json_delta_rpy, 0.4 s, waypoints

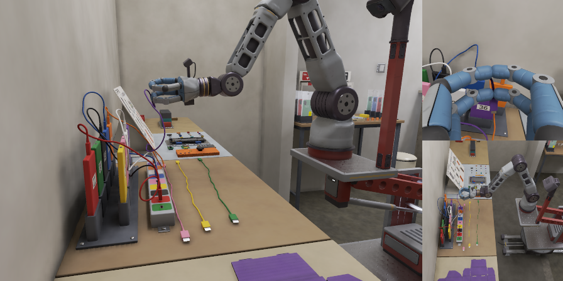R 978 54 266, 100 2 -8, 3 -97 22, 0, tips 18 -6 131, 18 5 132, -18 8 131, -18 -7 131. Base. Camera 1009 976 310, -23 -95 -21, -97 23 0

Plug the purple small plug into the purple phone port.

{"arm": {"position": {"x": 72.3, "y": 1.1, "z": -23.5}, "rotation": {"roll": 12.7, "pitch": -10.2, "yaw": -1.7}, "thumb": {"thumb_x": 0.2, "thumb_y": 10.9, "thumb_z": -7.9}, "index": {"index_x": 0.0, "index_y": -16.1, "index_z": -11.0}, "middle": {"middle_x": 0.0, "middle_y": -14.0, "middle_z": -9.0}, "ring": {"ring_x": 0.0, "ring_y": 14.1, "ring_z": -9.9}}}
